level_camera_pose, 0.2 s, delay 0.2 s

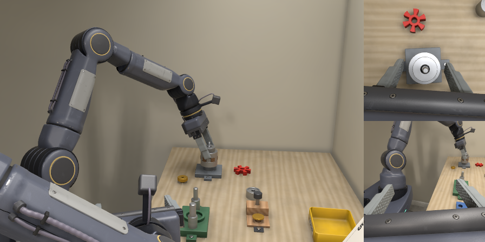R -83 356 670, -22 12 97, 97 -2 23, 110. L 85 482 1283, 40 91 -10, -24 0 -97, 72. Base. Camera 560, 0 29 96, 100 0 0
R479589417478512597597498523110 L521621571540591490476500403072 B500500500

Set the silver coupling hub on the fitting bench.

L521621571540591490476500403032
